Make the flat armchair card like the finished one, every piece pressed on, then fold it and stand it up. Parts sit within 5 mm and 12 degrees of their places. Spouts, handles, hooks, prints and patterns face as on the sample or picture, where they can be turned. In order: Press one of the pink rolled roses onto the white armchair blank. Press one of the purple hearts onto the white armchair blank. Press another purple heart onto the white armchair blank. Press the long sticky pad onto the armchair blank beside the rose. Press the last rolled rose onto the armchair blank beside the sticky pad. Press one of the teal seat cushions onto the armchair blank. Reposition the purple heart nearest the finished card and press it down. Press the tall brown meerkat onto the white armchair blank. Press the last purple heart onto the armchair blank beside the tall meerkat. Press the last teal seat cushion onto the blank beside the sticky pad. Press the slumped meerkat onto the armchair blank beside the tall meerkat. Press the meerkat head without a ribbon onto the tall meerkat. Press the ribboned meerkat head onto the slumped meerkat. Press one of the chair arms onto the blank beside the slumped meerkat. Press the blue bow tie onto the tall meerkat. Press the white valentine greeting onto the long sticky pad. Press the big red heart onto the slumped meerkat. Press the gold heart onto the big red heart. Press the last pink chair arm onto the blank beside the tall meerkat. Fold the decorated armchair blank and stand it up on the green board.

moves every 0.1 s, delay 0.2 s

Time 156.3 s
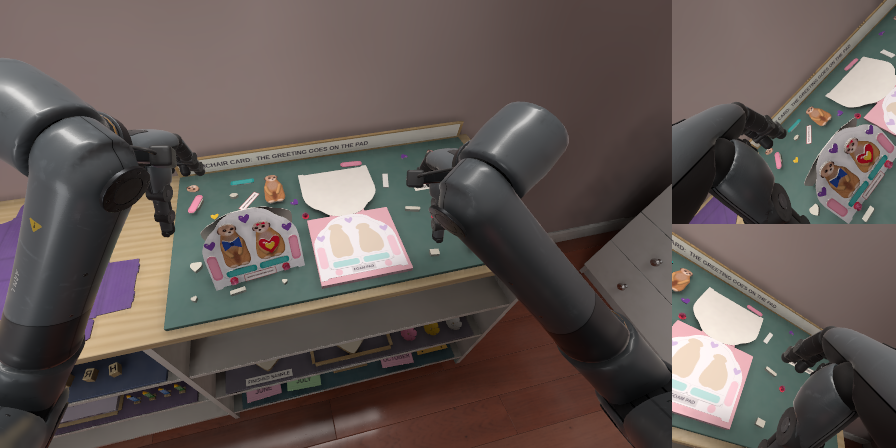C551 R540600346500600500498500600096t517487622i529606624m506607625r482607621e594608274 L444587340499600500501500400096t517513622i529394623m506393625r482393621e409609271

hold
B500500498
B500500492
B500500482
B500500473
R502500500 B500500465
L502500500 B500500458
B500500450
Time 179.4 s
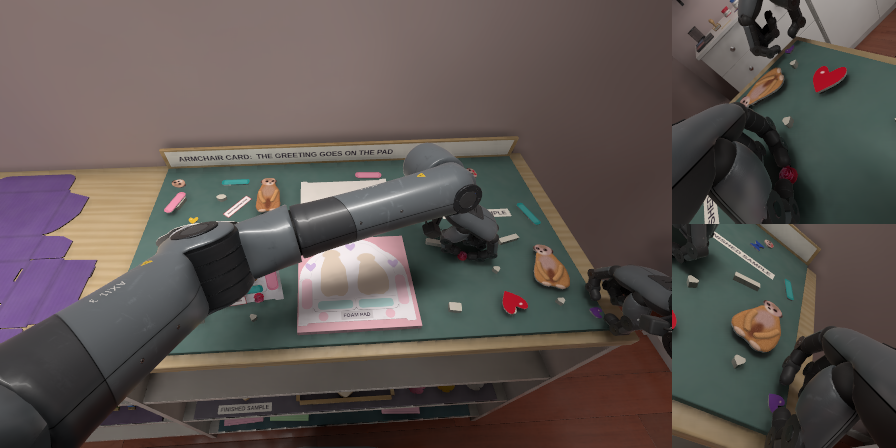C551 R615633317500600500511500599012t518526607i526566609m506544575r487540566e615578203 L563636349500600501400500510004t517469607i525441609m506456567r487459559e463585308

L498489499
L489479492t502495498i500505498
L478472483
L465477474
L456487466499499500500
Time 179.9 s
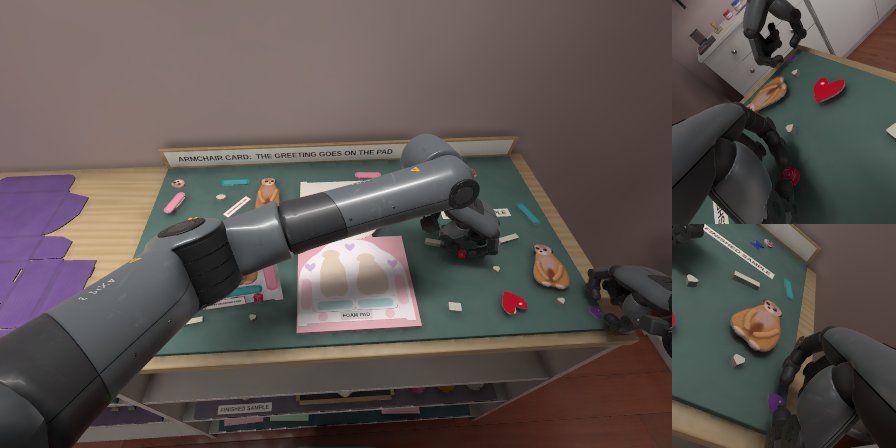C551 R615633317499600500511500599012t518526607i526566609m506544575r487540566e614578203 L560629346500600501400500510004t517469608i525442609m506455565r487458558e460585308

L453495463499497500500
L453499462499495500500
L454502463499495500500e448511479
L457506466499495500500
L469510475499496500500
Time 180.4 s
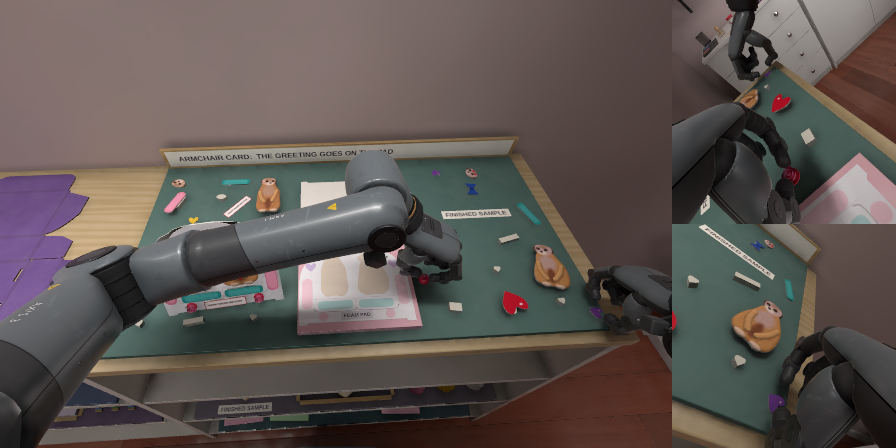C551 R615633317500600500511500599012t518526607i526566609m506544575r487540566e615578203 L536624327500600501400500505004t517469608i525442610m506455565r487458558e432592304

L482512485499498501500
L493508493499499501500
hold
L500501500
hold
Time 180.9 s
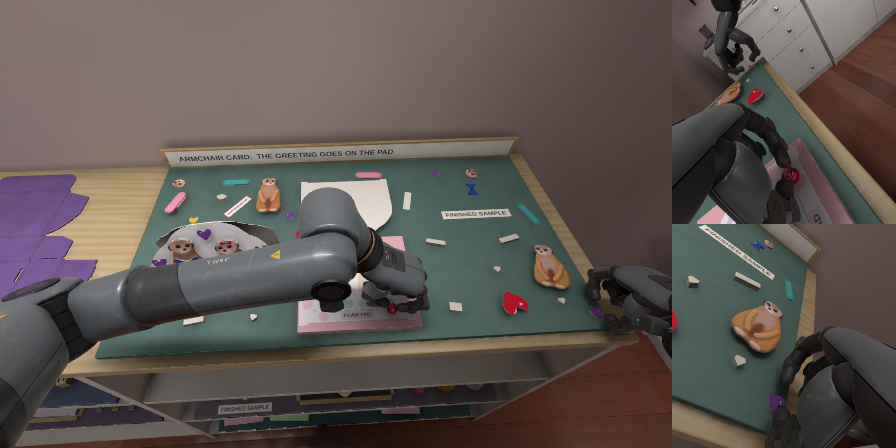C551 R615633317500600500511500599012t518526607i526566609m506544575r487540566e615578203 L525629318500600500400500499004t517469608i525442610m506455565r487458558e416596294

hold
hold
R501502500 L501503501500503500500
R503504500 L501506501500506500500
R502506501 L500507500
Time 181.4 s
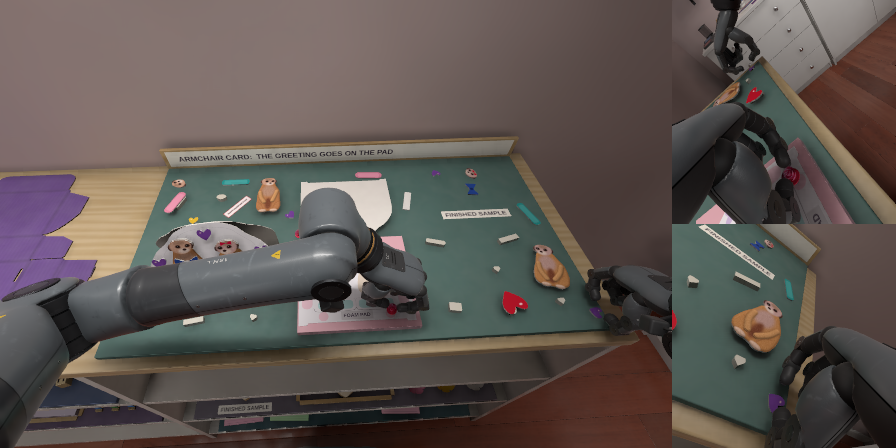C551 R615633317500600500511500599012t518526607i526566609m506544575r487540566e615578203 L525629318500600500400500500004t517469608i525442610m506455565r487458558e416596294

R500508501 L500506499
R500507500 Lt501496499
R500505499
R500503499
hold
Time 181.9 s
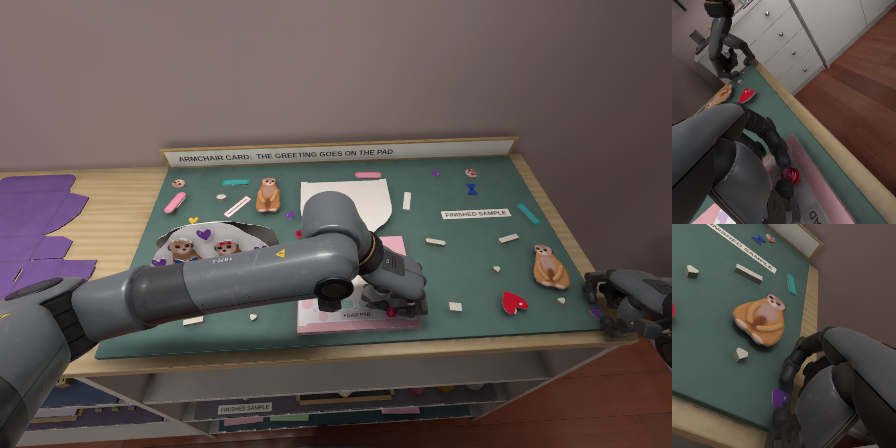C551 R616637317500600500511500599012t518526607i526566609m506544575r487540566e614579203 L525632318500600500400500505004t517469608i525442610m506455565r487458558e417596295

Lt501495498
hold
Rt500503500i500498500
R500501500t500505500i500496500 L500501500
Ri500496500
Ri500496500 L500501500
Ri500496500
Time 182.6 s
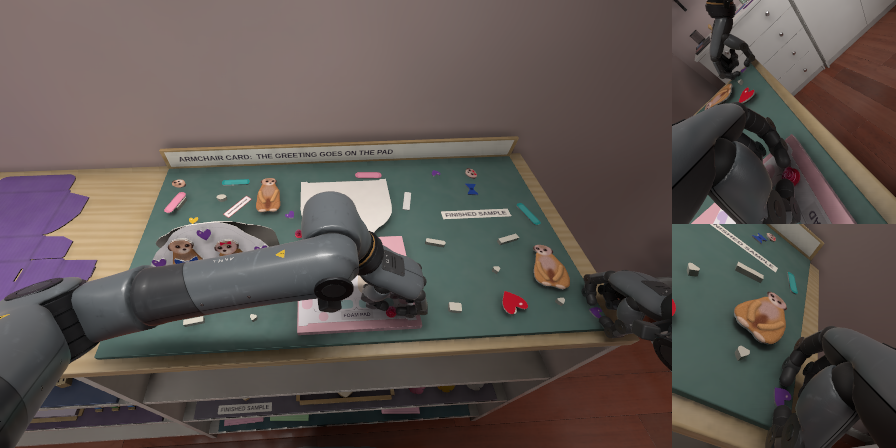C551 R616637317500600500511500599008t518529607i525564608m506544575r487540566e614579203 L525632318500600500400500505004t517469608i525442609m506455565r487458558e417596295

Rt500501500i500496500
Rt500499500i500499500
Rt500501499i500498499m500500497r500500497
hold
Rt500504499i499496499m500500497r500500497
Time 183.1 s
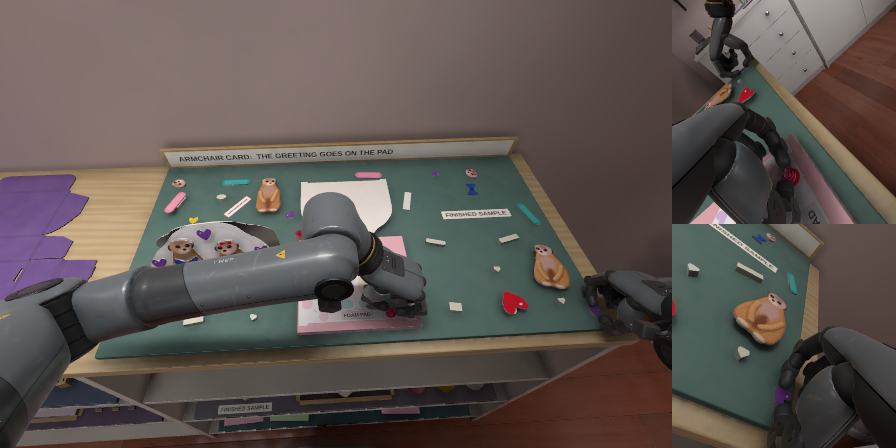C551 R616637317500600500511500599006t518530607i525561609m506544575r487540566e614579203 L525632318500600500400500505004t517469608i525442609m506455565r487458558e417596294

Rm500500497r500500497
Rm500500497r500500497
Rm500500497
Rm500500497r500500497
hold
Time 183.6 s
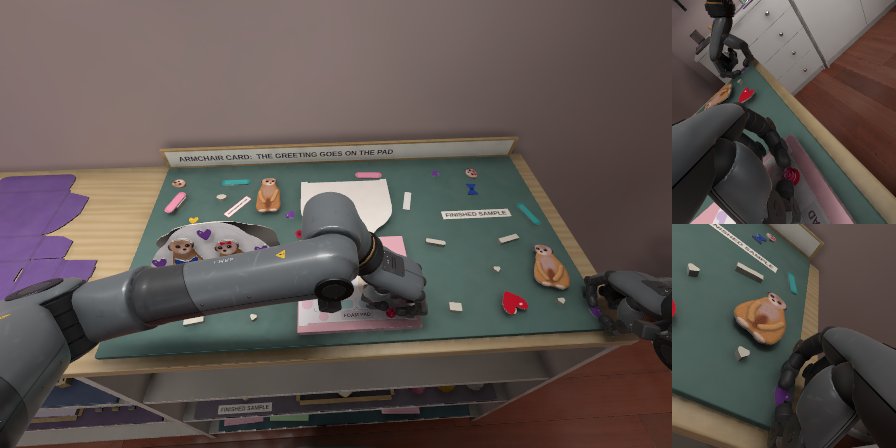C551 R616637317500600500511500599006t517530607i525560609m506544570r487540561e614579203 L525632318500600500400500505004t517469608i525442609m506455565r487458558e417596295

Rm500500497r500501498
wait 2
L500501500
hold
L500501501
hold
